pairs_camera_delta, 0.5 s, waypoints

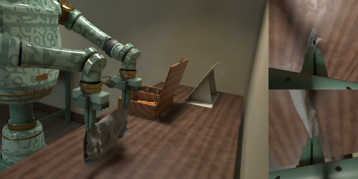R -143 120 747, -7 96 27, 89 19 -43, 2. L -36 67 957, -7 96 26, 89 18 -41, 2. Base. Camera 516, 7 -96 -28

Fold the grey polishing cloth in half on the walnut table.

R: position x=+11 y=+8 z=-4 | L: position x=+11 y=+8 z=-3 grip=+1 | base forward=+0 left=+0 turn_left=+0.0
